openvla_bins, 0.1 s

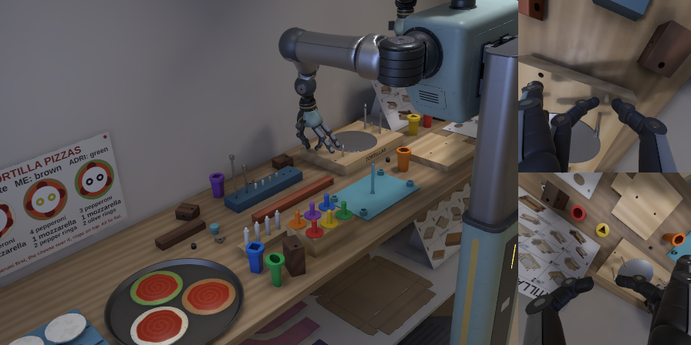R 534 -430 2055, 8 88 47, -15 48 -87, 28, tips 0 -24 129, 23 101 131, 0 22 131, -23 103 129. L 195 -99 2026, 15 86 48, -83 -15 54, 17, tips 0 19 145, 23 -91 139, 0 -15 147, -23 -91 139. Base. Camera 949, -8 -88 -47

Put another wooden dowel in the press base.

128 128 128 128 128 128 57 128 128 128 128 128 128 128 128 128 128 128 128 127 114 120 128 128 128 33 128 127 128 128 125 126 128 128 128 128 125 126 128 128 128
